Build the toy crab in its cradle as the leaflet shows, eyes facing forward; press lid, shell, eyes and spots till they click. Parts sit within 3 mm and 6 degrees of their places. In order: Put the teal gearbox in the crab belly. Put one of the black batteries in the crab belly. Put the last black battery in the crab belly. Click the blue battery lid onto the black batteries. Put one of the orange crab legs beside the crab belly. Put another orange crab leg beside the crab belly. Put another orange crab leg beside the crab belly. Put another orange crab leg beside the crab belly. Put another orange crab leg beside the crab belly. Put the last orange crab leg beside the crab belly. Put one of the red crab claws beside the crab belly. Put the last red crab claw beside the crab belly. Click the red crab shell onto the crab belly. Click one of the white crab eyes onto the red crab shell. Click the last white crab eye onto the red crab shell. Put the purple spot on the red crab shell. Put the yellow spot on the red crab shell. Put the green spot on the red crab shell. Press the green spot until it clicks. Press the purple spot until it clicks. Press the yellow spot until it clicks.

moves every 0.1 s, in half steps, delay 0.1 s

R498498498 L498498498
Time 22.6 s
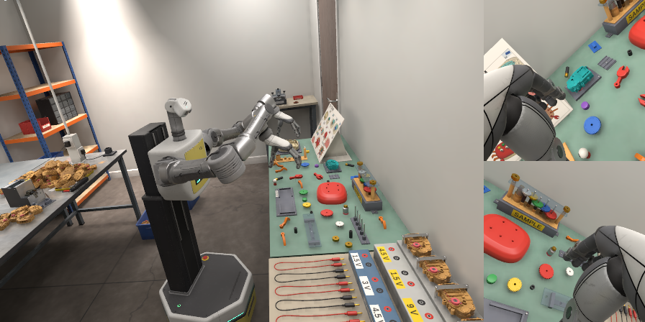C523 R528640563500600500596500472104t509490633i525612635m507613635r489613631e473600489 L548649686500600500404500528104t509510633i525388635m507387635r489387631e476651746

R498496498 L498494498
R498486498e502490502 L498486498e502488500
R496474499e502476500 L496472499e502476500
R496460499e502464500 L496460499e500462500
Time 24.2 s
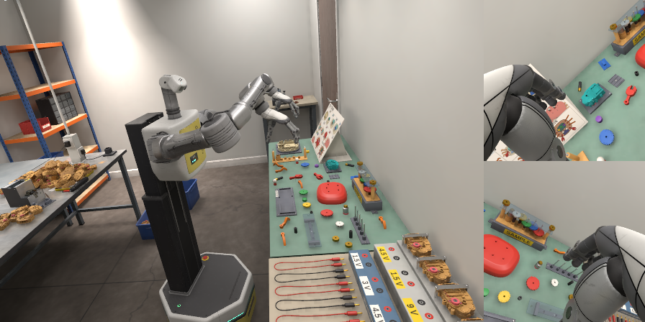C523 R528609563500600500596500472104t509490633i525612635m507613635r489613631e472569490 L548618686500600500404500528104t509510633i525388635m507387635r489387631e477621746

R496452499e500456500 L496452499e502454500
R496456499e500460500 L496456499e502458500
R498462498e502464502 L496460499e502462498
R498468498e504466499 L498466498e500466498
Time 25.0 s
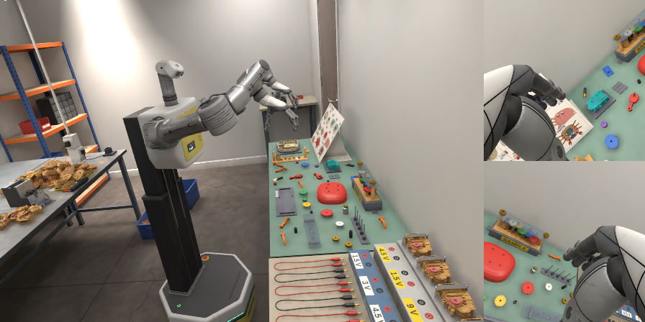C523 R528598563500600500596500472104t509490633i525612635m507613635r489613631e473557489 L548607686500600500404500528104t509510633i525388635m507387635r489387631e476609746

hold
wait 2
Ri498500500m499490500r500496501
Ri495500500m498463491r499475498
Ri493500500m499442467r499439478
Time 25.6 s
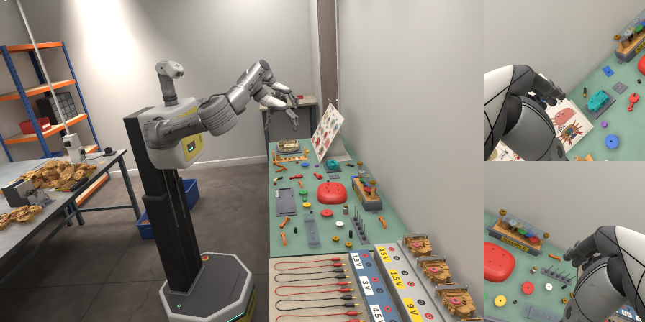C523 R528598563500600500596500472103t509490633i524612635m506606635r489610632e473557489 L548607686500600500404500528104t509510633i525388635m507387635r489387631e476609746

Ri494500499m501450450r500438450
Rm501474461r502463445
Rr502490464
Rm501498493
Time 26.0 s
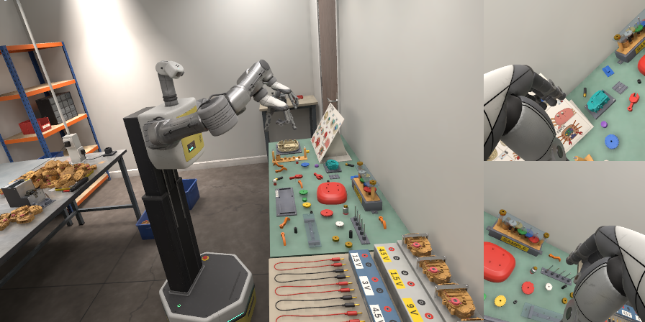C523 R528598563500600500596500472072t509490633i517608636m506548587r489543579e473557489 L548607686500600500404500528104t509510633i525388635m507387635r489387631e476609746

Rm500500495r500500496
Rm500500496 B500501502
B503507509
B506517522
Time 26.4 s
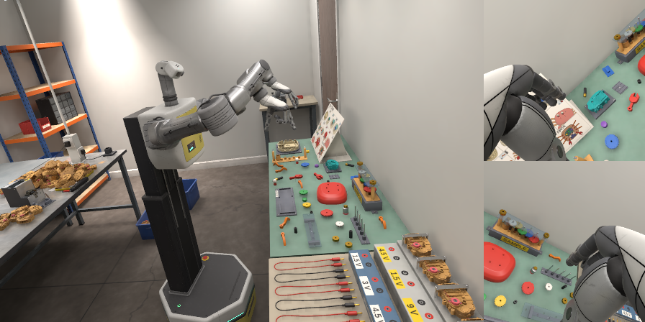C523 R529598564500600500596500472071t509490633i517608636m506547581r489543571e474557491 L548607686500600500404500528104t509510633i525388635m507387635r489387631e476609748

B510529537
B512539551
B515548562
B516554570
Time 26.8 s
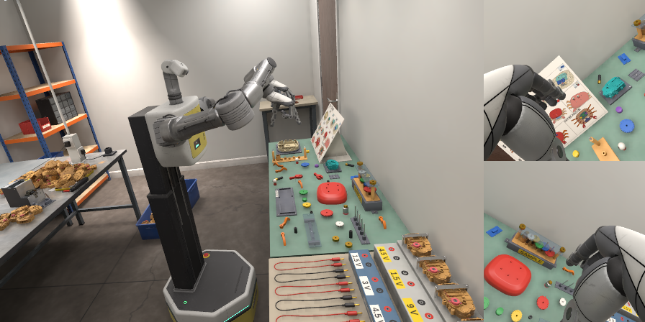C523 R541598590500600500599500484071t509490633i517608636m506547580r489543571e498557516 L546607714500600500401500516104t509510633i525388635m507387635r489387631e465609770

B517558575
B517560578
B517560578
B517557574
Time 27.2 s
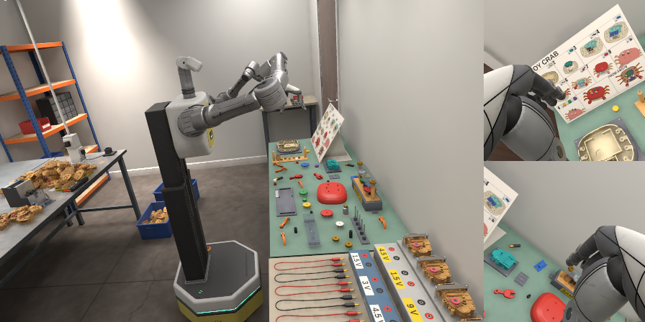C523 R555598644500600500600500505071t509490633i517608636m506547580r489543571e529557562 L533607766500600500400500495104t509510633i525388635m507387635r489387631e442609803

B515551567
B513543557
B511535546
B508524532
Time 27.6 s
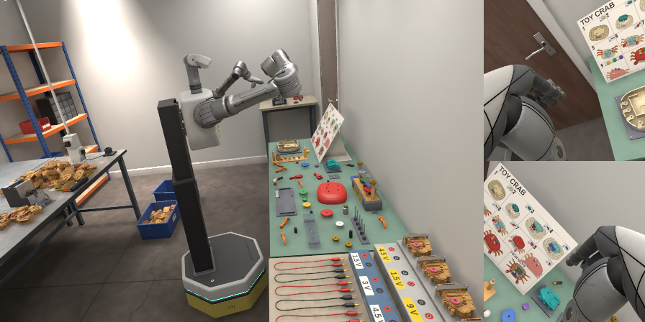C523 R557598687500600499598501521071t509490633i517608636m506547580r489543571e544557594 L516607803500600499402500478104t509510633i525388635m507387635r489387631e423609821

B505513517
hold
hold
hold
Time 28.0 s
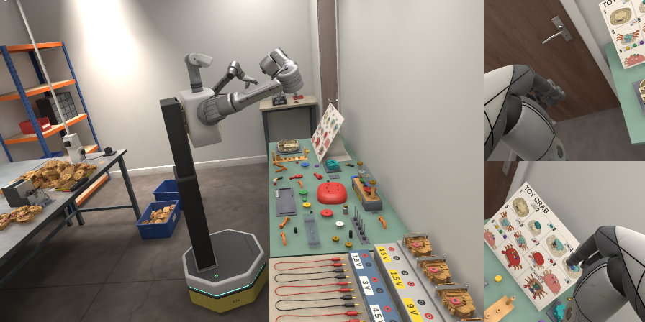C523 R556598701500600500596500527071t509490633i517608636m506547580r489543571e548557608 L508607815500600500404500473104t509510633i525388635m507387635r489387631e415609828

hold
hold
R504504497500502500500t501504501i500501500
R515516481500504500500t501507501i499498500
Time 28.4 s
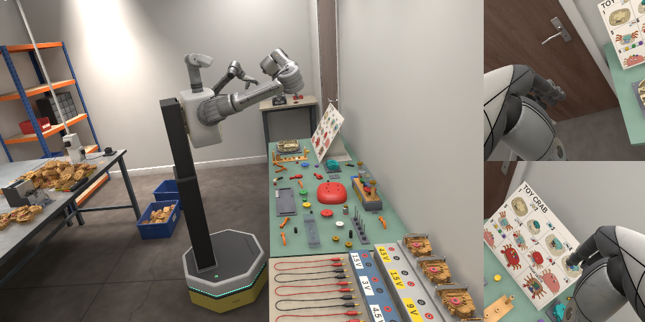C523 R556598701500600500596500527071t509490633i517608636m506547580r489543571e549557608 L508607815500600500404500473104t509510633i525388635m507387635r489387631e415609828

R542540457500508500500
R567564439500512500500t501504500i500497500
R589584423502516500500t500503500i500497500 L499496494
R602598415502520498500t500503500i500497500
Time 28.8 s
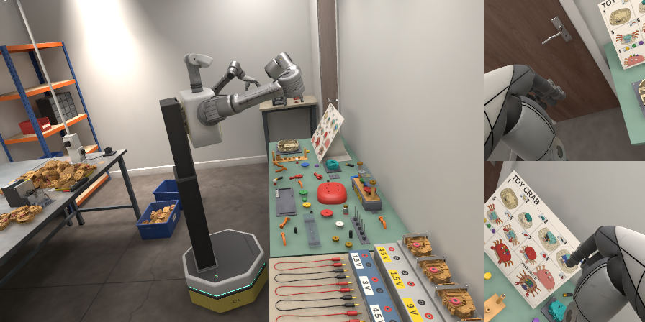C523 R564606694499600499598501522063t510497634i516605636m506547580r489543571e548562602 L508607815500600500404500473104t509510633i525388635m507387635r489387631e415609828

R607604410500522498500t500504500i500497500
R607604408500522498500t501520501i501481502m500500497r500500498
R605604410500520498500t500501500i500500499m501500500r501500500
R602606413500520498500t500511500i501490500m500500499r500500499
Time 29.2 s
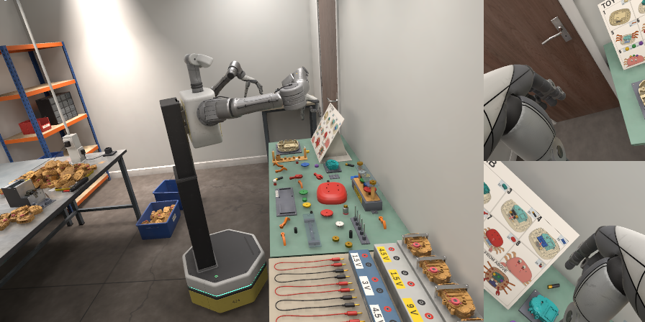C523 R586626677499600500600501508051t511505635i516597637m506547580r489543571e546574588 L508607815500600500404500473104t509510633i525388635m507387635r489387631e415609828

R587604425502518498500t499491499i500510498m500500501r500500501
R568604443502514498500t499493499m500500501
R539606465i499508499
R516606485
